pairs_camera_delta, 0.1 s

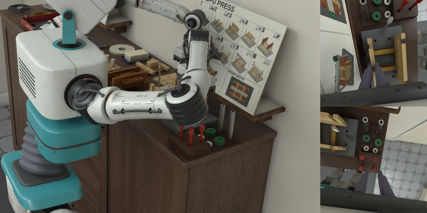R 99 42 1633, -5 89 46, 56 41 -72, 30. L 105 -62 1904, -5 88 47, -83 22 -51, 11. Base. Camera 913, 5 -88 -46

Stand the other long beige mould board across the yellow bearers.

L: position x=-1 y=+4 z=+3 rotation rx=-0.3 ry=-0.1 rz=+0.1 grip=-11 | base forward=+0 left=+0 turn_left=+0.0
